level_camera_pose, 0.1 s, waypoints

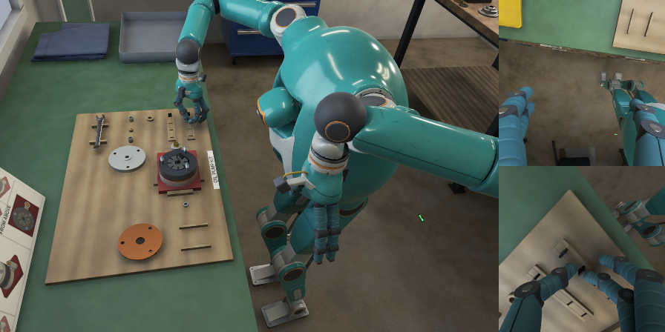R -137 787 1027, -1 100 0, 88 1 -47, 18, tips 0 -15 145, 12 31 147, -12 9 145. L 149 557 439, -1 100 -1, -28 0 96, 126, tips 0 75 145, 12 -74 147, -12 -74 147. Base. Camera 822, 5 69 72, 100 -7 0
R466697507499600500588501453018t500500500i500500500m500500500 L537639360499600499472500596126t500500500i500500500m500500500 B500500500

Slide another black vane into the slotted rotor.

R466697507499600500588500453000t500514498m500493498 L537639360500600500472500596126 B500501500
